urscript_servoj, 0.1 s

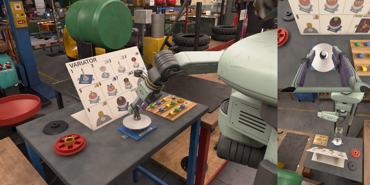R joints 66 105 -59 141 -89 86 71, 617 67 107, 56 9 -82, 17 -99 0, 52. Torso joints 568. Camera 11 487 500, 74 -53 -41, -59 -81 -3
servoj([1.1498, 1.8250, -1.0244, 2.4535, -1.5578, 1.4932, 1.2311])
rq_move(145)
set_torso([0.568])

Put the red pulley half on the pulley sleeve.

servoj([1.1503, 1.8459, -0.9418, 2.4073, -1.4769, 1.5208, 1.1912])
